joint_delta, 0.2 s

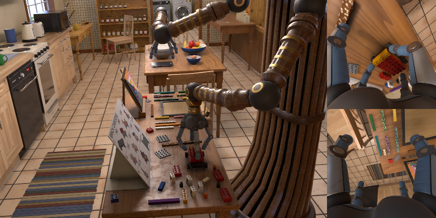R joints 29 66 79 95 -66 -102 -130, 259 -852 1074, 0 0 -100, 98 18 0, 195, tips 0 -110 179, 109 0 179, 0 109 179, -109 0 179. L joints 30 54 -112 104 45 -87 63, 493 16 812, 5 12 -99, -93 37 -1, 68, tips 0 43 178, 116 0 177, 0 -45 178, -116 0 177. Torso joints 483. Base. Camera 1150 1199 1598, -36 -85 -39, -91 41 -4

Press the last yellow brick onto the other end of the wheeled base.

Rt500500500i500500500m500500500r500500500 L500500500500500500500503t500503501i517500491m500499500r483500491 B500500500
